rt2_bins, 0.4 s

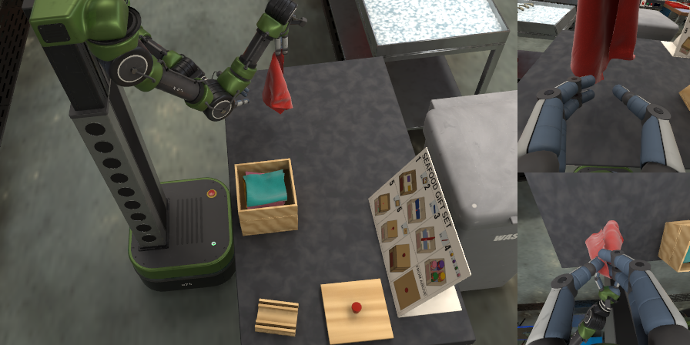R 507 79 353, 0 0 -100, 1 -100 0, 0, tips 0 -7 146, 12 1 147, -12 2 148. L 368 77 156, 91 0 -40, 0 -100 0, 25, tips 0 22 145, 12 -20 146, -12 -20 147. Base. Camera 404 -1271 1566, -1 58 -81, 99 -8 -7

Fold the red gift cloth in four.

0 128 128 128 128 128 128 255 128 128 128 128 128 128 128 128 128 128 128 128 128 128 128 205 128 128 128 128 128 128 128 128 128 128 128 128
